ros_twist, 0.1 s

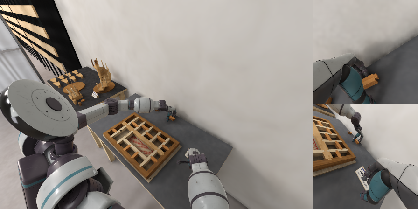R 611 -357 935, 0 0 -100, 87 48 0, 33, tips 21 32 153, 34 85 154, 9 85 155. L 970 109 806, 0 0 -100, -100 -2 0, 66, tips 22 1 153, 34 -85 155, 9 -85 154. Base. Camera 135 -567 1848, 53 57 -63, 69 -72 -6

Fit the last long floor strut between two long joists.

right_twist: {linear: {x: 0.000, y: 0.000, z: 0.000}, angular: {x: 0.00, y: 0.00, z: 0.00}}
right_gripper: {position: 0.033}
right_thumb: {thumb_x: 0.000, thumb_y: 0.000, thumb_z: 0.000}
right_index: {index_x: 0.000, index_y: 0.000, index_z: 0.000}
right_middle: {middle_x: 0.000, middle_y: 0.000, middle_z: 0.000}
left_twist: {linear: {x: 0.018, y: -0.005, z: 0.001}, angular: {x: 0.00, y: 0.00, z: 0.00}}
left_gripper: {position: 0.057}
left_thumb: {thumb_x: 0.000, thumb_y: -0.029, thumb_z: 0.000}
left_index: {index_x: 0.000, index_y: 0.000, index_z: 0.000}
left_middle: {middle_x: 0.000, middle_y: 0.000, middle_z: 0.000}
cmd_vel: {linear: {x: 0.000, y: 0.000}, angular: {z: 0.00}}
